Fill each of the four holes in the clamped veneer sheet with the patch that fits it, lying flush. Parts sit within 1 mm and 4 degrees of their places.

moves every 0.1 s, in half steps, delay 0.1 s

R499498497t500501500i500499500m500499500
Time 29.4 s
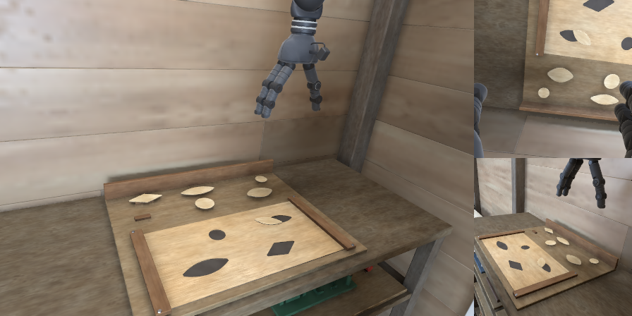C524 R542547451500600499415499448153t500408677i515590678m485590678e650439433

R493502495t500509500i500491500m500491500
R484508496t500512500i500488500m500488500
R467522496t500511500i500489500m500489500
R450536496500498500500t500509499i500490499m500490499
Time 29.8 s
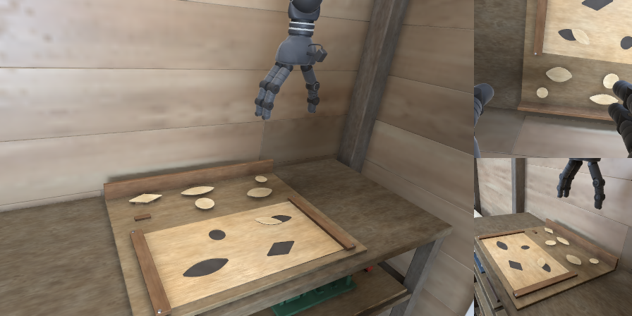C524 R537550451500600499415499448135t500421677i515577679m485577679e646441434

R433550496t500507500i500489500m500489500
R421560494502498501500t500506500i500489500m500489500e419532517
R417568495502498501500t500506500i500489500m500489500e412536514
R415568494502498501500t500507500i500489500m500489500e411542516
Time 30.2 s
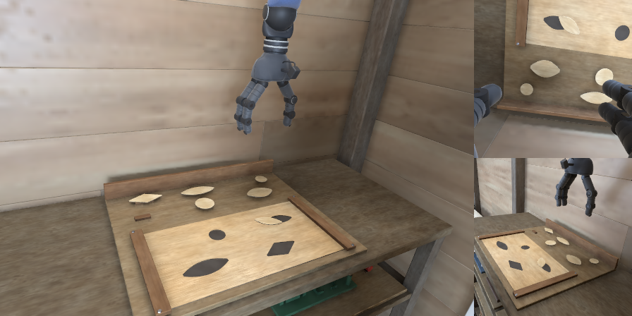C524 R523562450501600499415500447116t500428677i515566678m485566678e629447437

R417570495501496503500t500507500i500489500m500489500e413548517
R416572496t500508500i500489500m500489500e414552513
R418576497t500508500i500496500m500496500e414556508
R419576495502498501500t500509500i500496500m500496500
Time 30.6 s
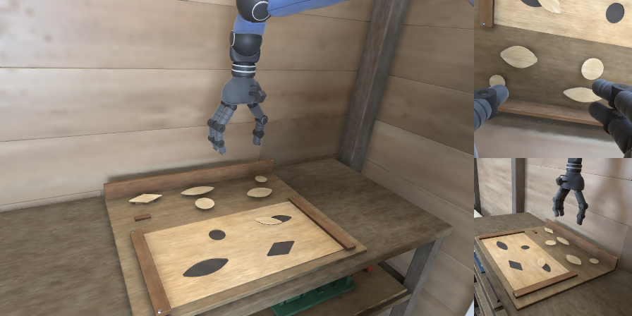C524 R505578450501600499416500445095t500437677i515554678m485554678e609456439

R423578495t500509500
R425580495503498503500t500498500
R437578498503498503500t500501500i500495500m500495500
R452572497t500503500i500499500m500499500e444552501
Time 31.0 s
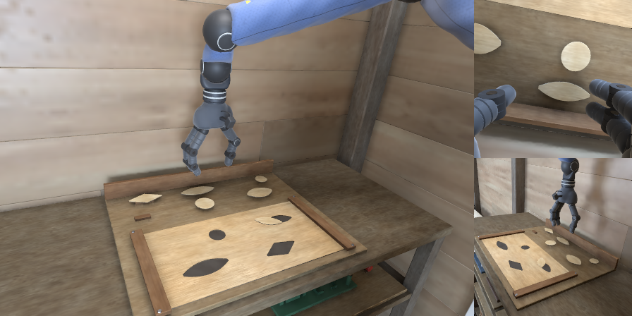C524 R489596450501600500417500444089t500441677i515552678m485552678e592469439

R471556498t500505500
R486534497501498503500t500504500
R496516499t500501500i500499500m500499500
Rt500504499i500496499m500496499
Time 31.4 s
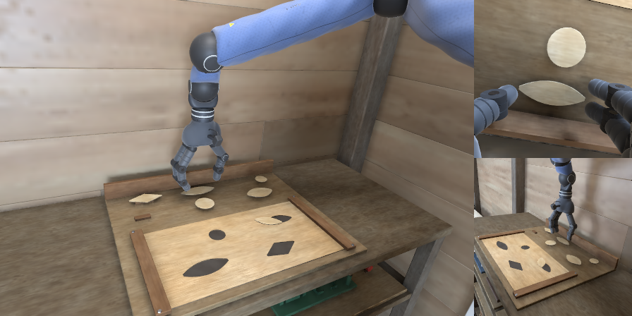C524 R485605450500600500418500443083t500446677i515551678m485551678e587474439

Rt500501500i500501500m500501500
Ri500501500m500501500
hold
Ri500501500m500501500
hold
R500496496
hold
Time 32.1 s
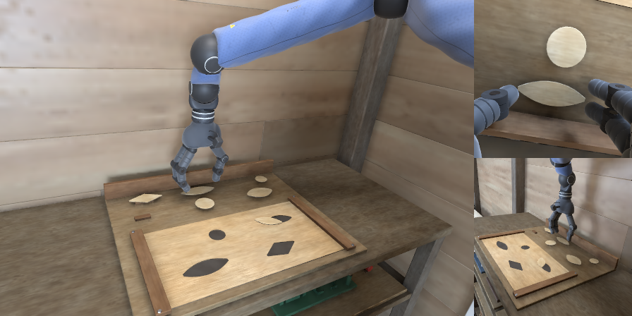C524 R485605450500600500418500443082t500447677i515551678m485551678e587475440

hold
hold
R498502499
R498508499
R496516500
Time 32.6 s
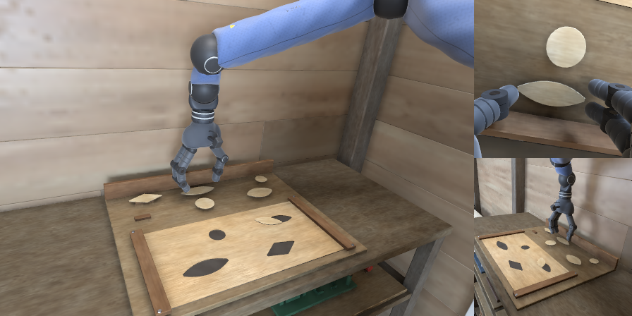C524 R485606450500600500418500443082t500447677i515551678m485551678e587475440

R496522500
R498520499
R501512498
R501506498
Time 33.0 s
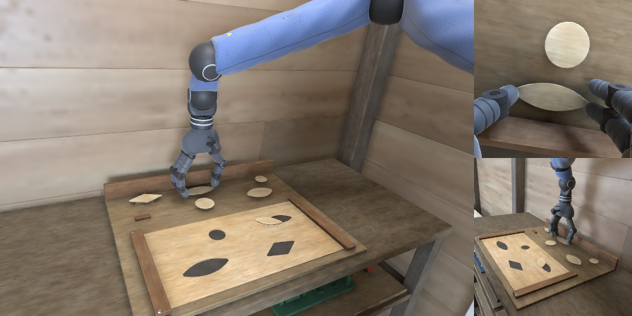C524 R485610450500600500418500443082t500447677i515551678m485551678e586478440

R499504497
R499502497
R499500497501502498500
Rt500504500i500496500m500496500
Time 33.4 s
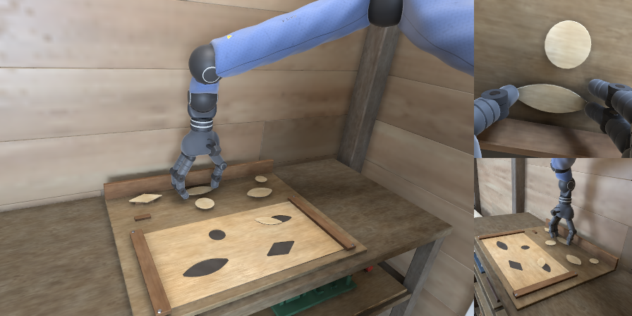C524 R484611450500600500417500444082t500447677i515551678m485551678e585479440

R500498496500500500500t500505500i500495500m500495500
hold
R501498498t500505500i500495500m500495500
Rt500502500i500498500m500498500
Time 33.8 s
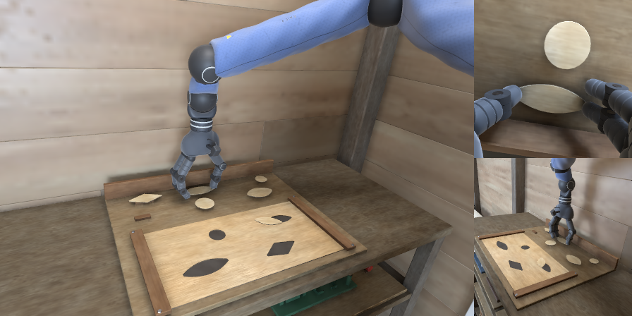C524 R485611450500600500417500444074t500451677i515546678m485548678e585479440

Rt500506499i500496500m500495500
Rt500510498i500494499m500492499
Rt500511498i500494499m500491499
hold
Rt500509499
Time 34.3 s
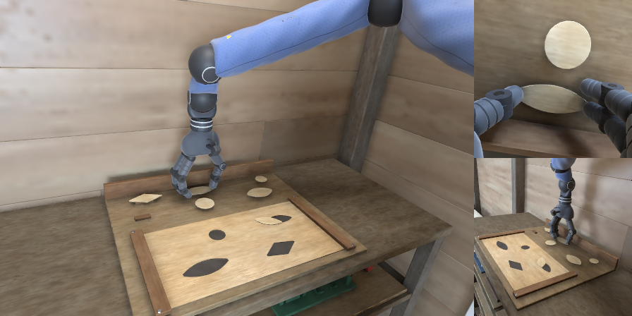C524 R485611450500600500417500444070t500453676i515540677m485550678e585479441

hold
R499494497t500508499
R499490497
R499486497
R501482496
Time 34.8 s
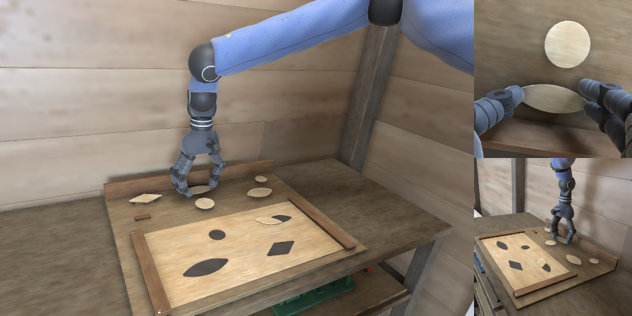C524 R484610450500600500417500444069t500453676i515539677m485550678e586478440

R501476496t500507499m500490499
R499474497i500501500e496486492
R499480497
hold
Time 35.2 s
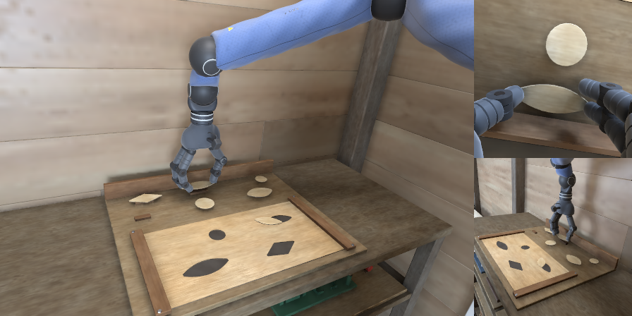C524 R485606450500600500417500444069t500453676i515540677m485550678e586475439

hold
hold
hold
R500494489
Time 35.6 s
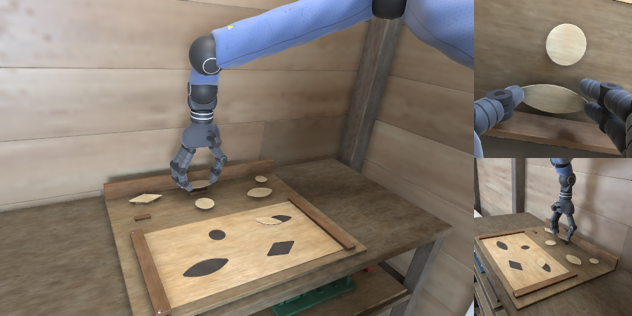C524 R485606450500600500417500444070t500453676i515540677m485550678e586475439

R500490477
R502488454500498500500
R504490433500496500500
R507492413
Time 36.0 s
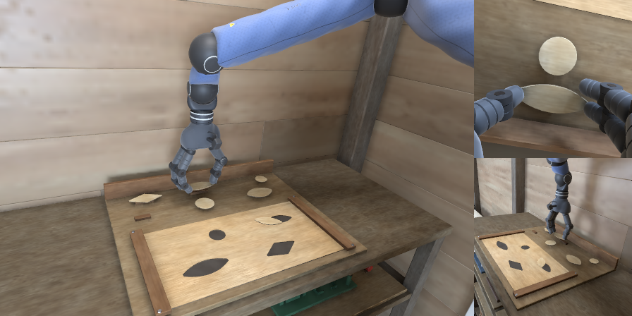C524 R485604441500600500418500442070t500453676i515540677m485550678e587473439

R508494398500498500500e493490491
R509496390500498500500
R507496389500496500500
R506498391
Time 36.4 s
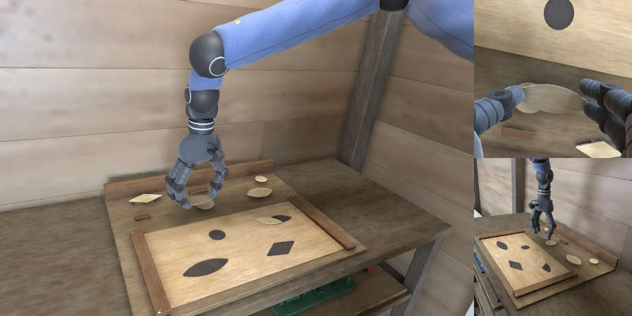C524 R487603419500600501419500441070t500453676i515540677m485550678e586471437

R508502392498498499500e475500486
R509502390498498499500e472498483
R508502394498496499500e470502484
R506502408
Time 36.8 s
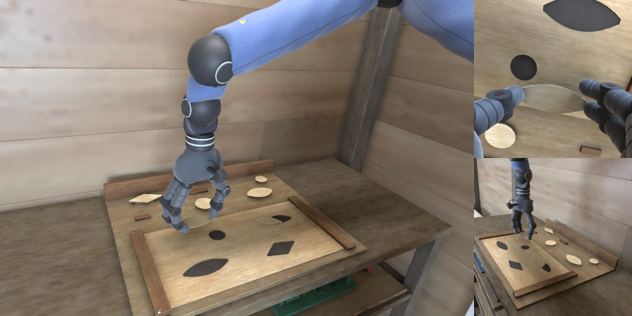C524 R489604397500600501421500439070t500453676i515540677m485550678e580470433

R505504423498498499500
R503504446
R501502468
R501498485500500500500
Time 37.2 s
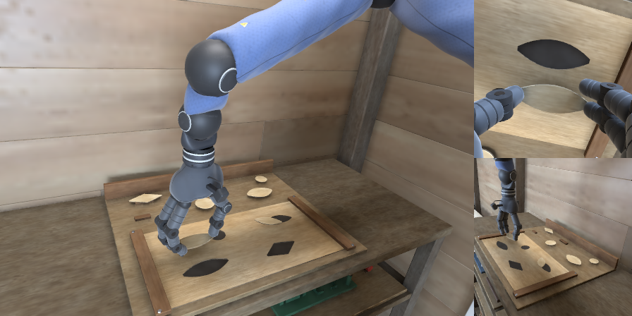C524 R490605385500600500421500439070t500453676i515540677m485550678e576471432

R500498494
hold
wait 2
R505500493
R509502486t500505499i500501500m500492499
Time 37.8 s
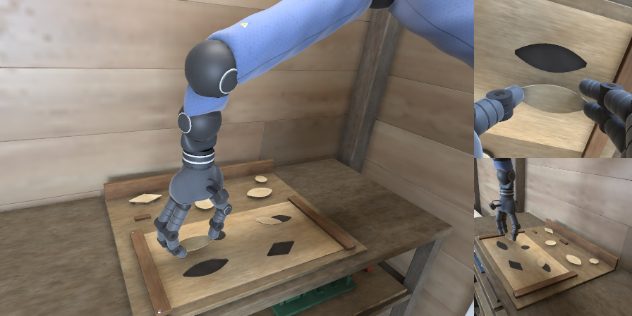C524 R490605384500600500421500439070t500453676i515540677m485550678e576471431

R518508475500498500500t500504499i500502500e501504503
R526514465t500503500i500503501m500493500e497506501
R528518464t500503500m500494500e497512503
R526520465t500502500e494516504
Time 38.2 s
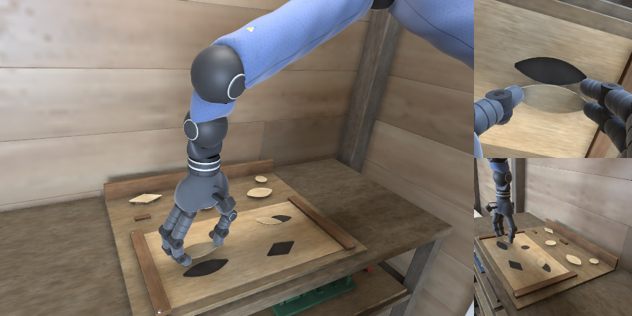C524 R494608379500600500422500438071t500453676i515542678m485549678e576472432

R517520477i500501500e494516504
R509516486i500501500
R502512494t500502500m500496500
R500508496i500501500m500496499
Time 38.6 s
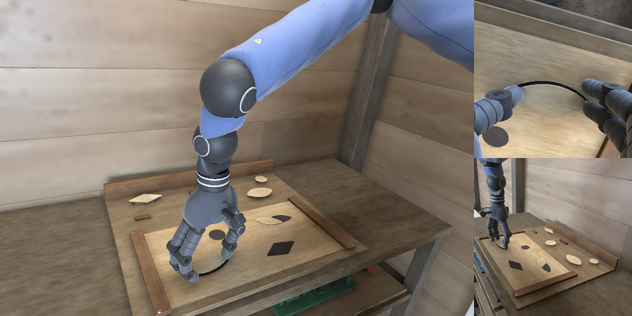C524 R498612375500600500422500438072t500452676i515544678m485549679e574474432

Rt500501500i500503500m500498499
Rt500497500i500506500m500501500
Rt500495500i500508500m500503500
Ri500508500m500504500
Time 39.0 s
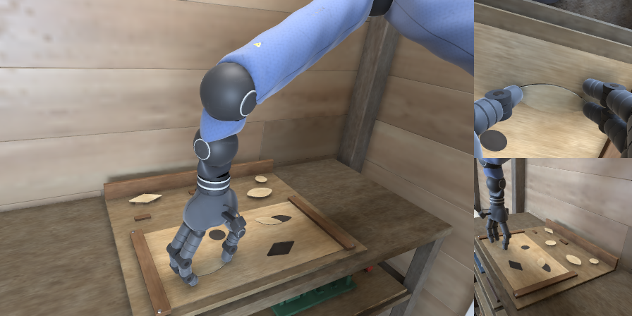C524 R498613375500600500422500438074t500451677i515546678m485549678e574475432

Ri500506500
Ri500505500m500504500
hold
Rm500503501
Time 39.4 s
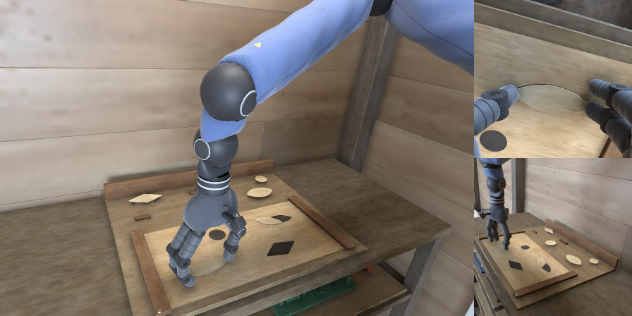C524 R498613375500600500422500438083t500447677i515552678m485552678e574475432

Rm500501500
Rm500499500
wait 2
R501498498i500501500
R502498501i500500501
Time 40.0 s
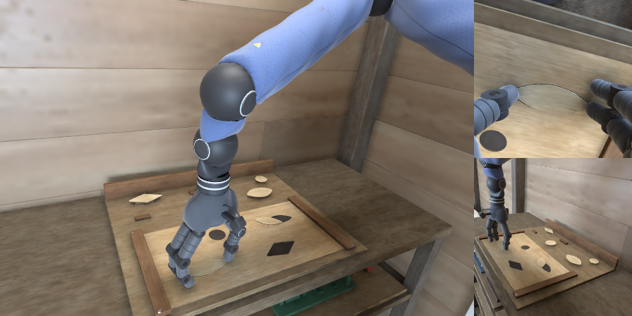C524 R498613375500600500422500438084t500447677i515553678m485553678e575475432

R502498501
R504498500i500498500
R504498500
Ri500497500
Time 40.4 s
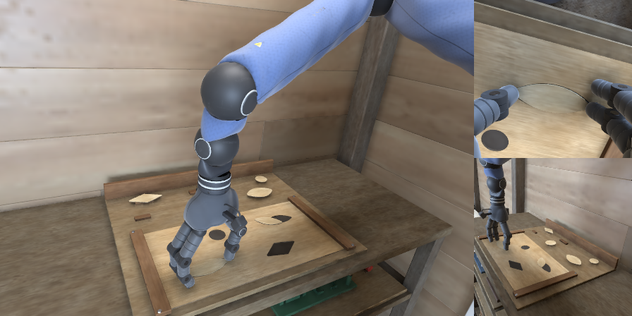C524 R498613375500600500422500438084t500447677i515554678m485553678e575475433

R502498501
hold
R503498499
hold
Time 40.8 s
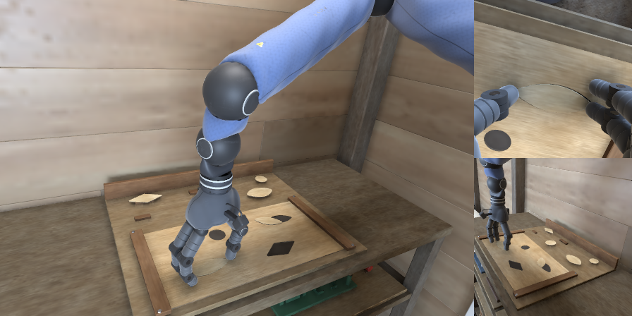C524 R499613376500600500422500438083t500447677i515552678m485553678e576474433

hold
hold
R497490501t500505500i500495500m500495500
R491478507
R478470524500502500500t500505500i500495500m500495500
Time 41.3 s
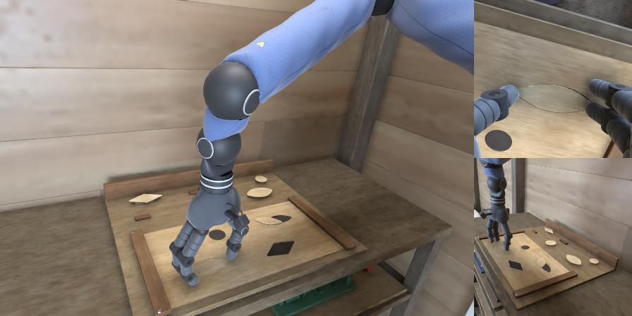C524 R499611376500600500422500438079t500449677i515550678m485551678e577473433

R463466542t500501500i500499500m500499500e506484496
R447468561500502500500t500504500i500497500m500497500e501484492
R435472572t500502500
R430478579502502501500t500503500
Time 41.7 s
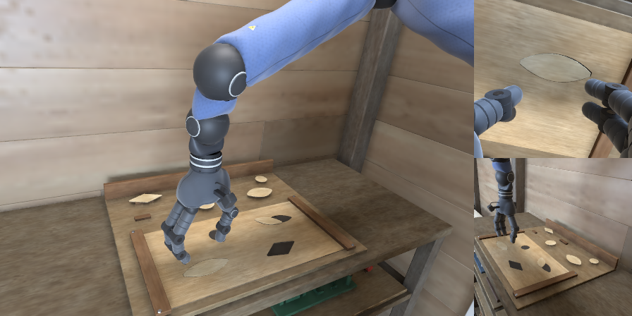C524 R490605387500600500421500439072t500453677i515547678m485547678e577470432

R429484582502504501500t500500499
R429488580t500499500e471508485
R429490580502502501500t500499500e465508480
R429492580502502501500e461514479
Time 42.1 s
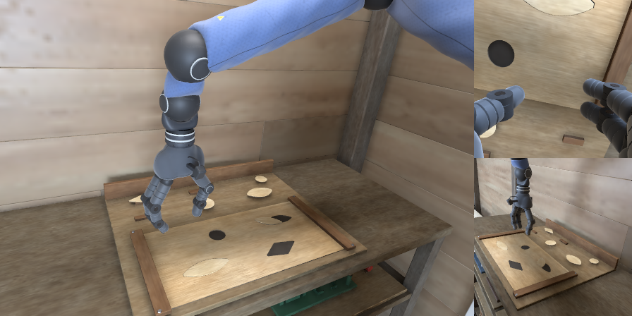C524 R475602405500600499420500440070t500453676i515545678m485546678e572471429

R429496580502502501500e456522479
R430500579502502501500e451526476
R431502577e448532474
R440508569504502501500e450536475
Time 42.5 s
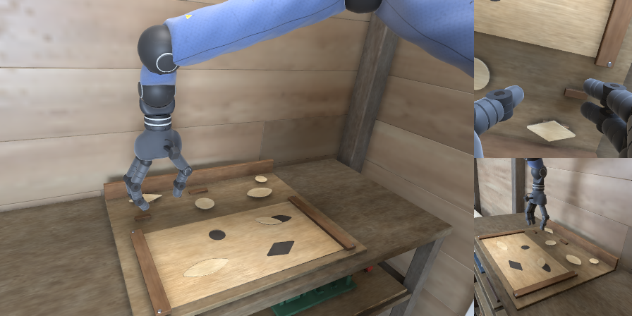C524 R460602423501600499419500441070t500453676i515545678m485546678e562476424

R452512555e455534477
R468512533
R483512517
R494506504
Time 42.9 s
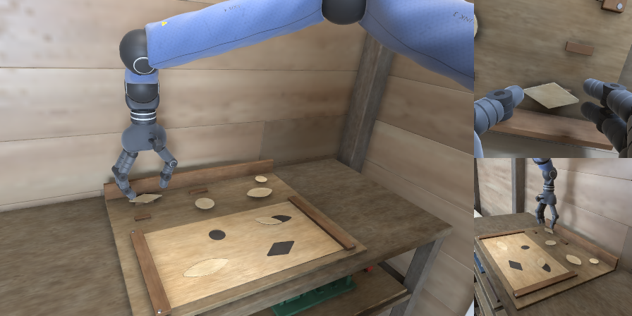C524 R451604434501600500418500442070t500453676i515545678m485546678e555481420

hold
hold
hold
R499504497
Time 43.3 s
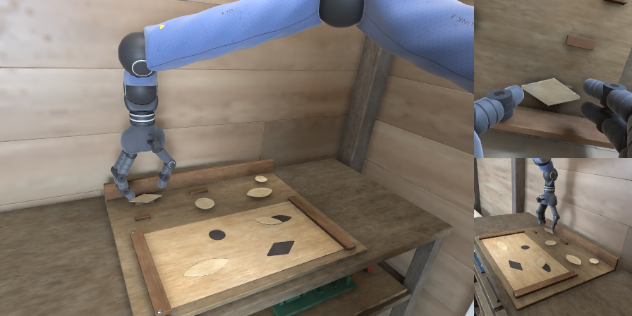C524 R450605434500600500419500442070t500453676i515545678m485546678e555481420

R498510499
R500516500
R501520498
R501518498
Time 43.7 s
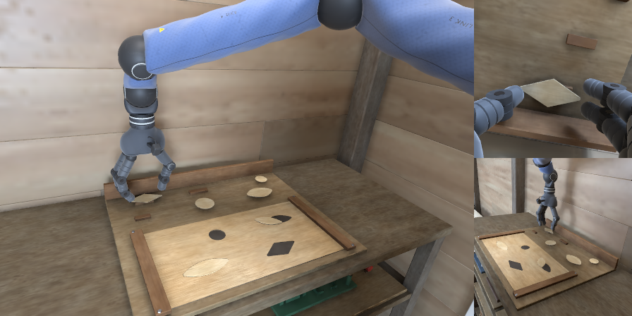C524 R450608435500600500419500442070t500453676i515545678m485546678e554484421

R501514498
R501508498
R501504498
R501500498
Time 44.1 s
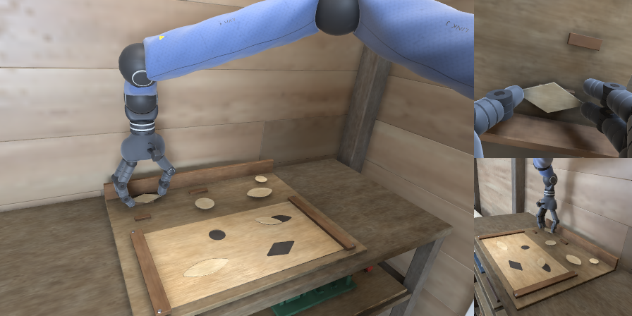C524 R450611435500600500419500442070t500453676i515545678m485546678e554486421

Rt500504500i500496500m500496500
Rt500505500i500495500m500495500
Rt500505500i500495500m500495500
Rt500505500i500495500m500495500
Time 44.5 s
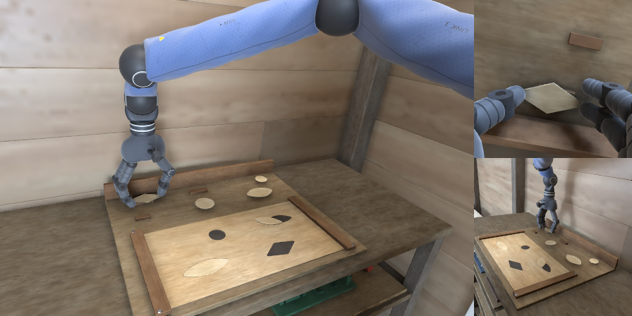C524 R450611435500600500419500442063t500456677i515542678m485542678e554486421

Rt500502500i500499500m500499500
Rt500506499i500496499m500496499
Rt500509498i500494498m500493499
Rt500510498i500493499m500491499
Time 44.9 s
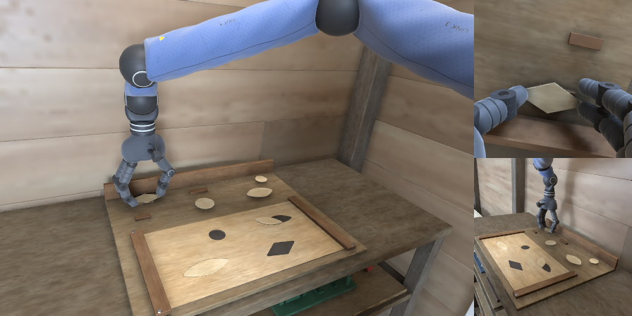C524 R450611435500600500418500442059t500459676i515537678m485543678e554486421

hold
Ri500498500
hold
R501496498
R501492498
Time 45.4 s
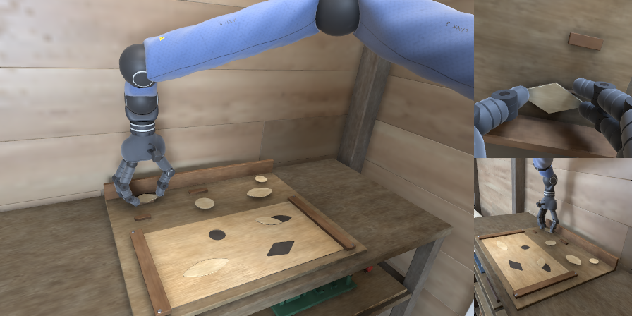C524 R450611435500600500418500442056t500460676i515532677m485544678e554486421

R499486497
R500480496
R501476496
R501476498
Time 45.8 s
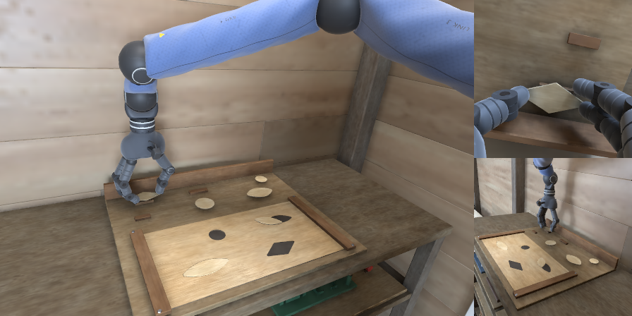C524 R450608435500600501418500442056t500460676i515532677m485544679e555483421

R499484497
hold
hold
hold
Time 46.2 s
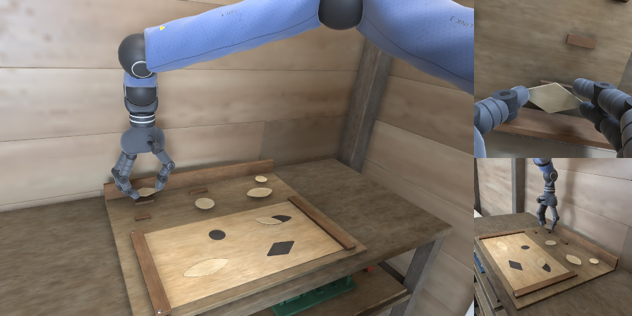C524 R450606435500600500419500442056t500460676i515532677m485544679e555483421

R508494495500498500500
R521490489e514488507
R541488481500496500500
R560488476500494500500
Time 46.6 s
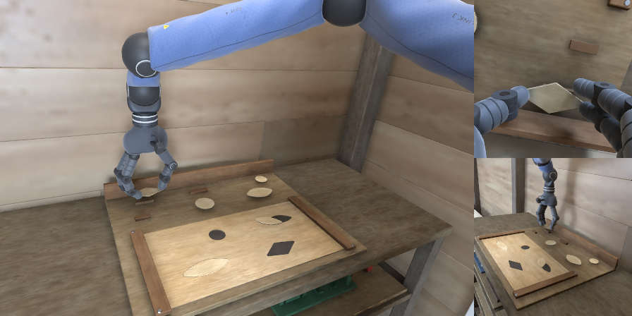C524 R454605433500600501420500440056t500460676i515532677m485544679e559479423

R580492468500494500500
R593494462498494499500e570476541
R596496459498492499500e571474537
R599498458498492499500
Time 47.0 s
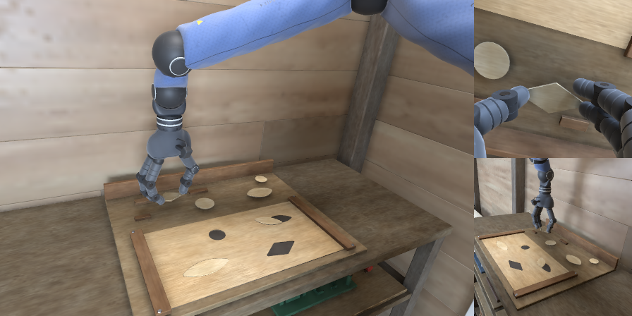C524 R473604425499600501423500436056t500460676i515532677m485544679e575472431

R599498458498492499500
R599498458499492497500
R597500457499494497500e562484523
R597500457499494497500e563484521
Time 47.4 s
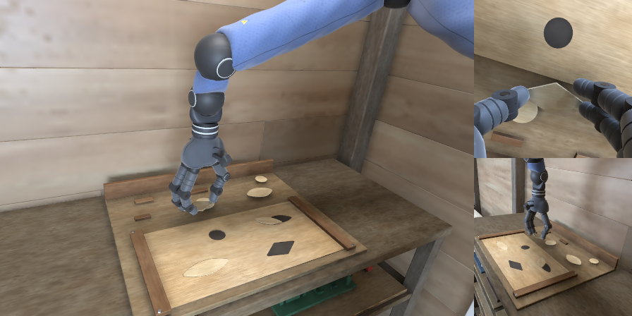C524 R494604417499600501426500432056t500460676i515532677m485544679e591468438

R598500460499492497500e564488522
R598502460499492497500e564490522
R598502460499494497500e563494521
R594502458499494497500e561498520
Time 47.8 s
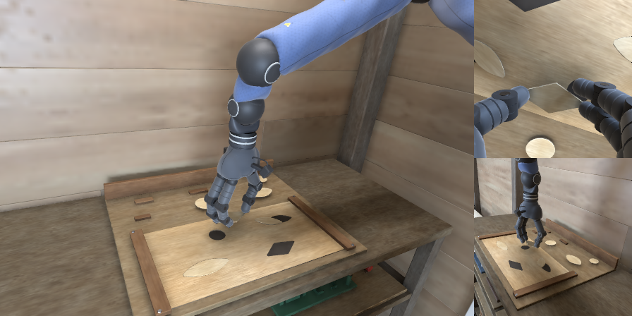C524 R516605409499600501430500429056t500460676i515532677m485544679e605465442

R582502462498494499500e554500516
R567504469498496499500e543500512
R544502480499498497500
R524502488
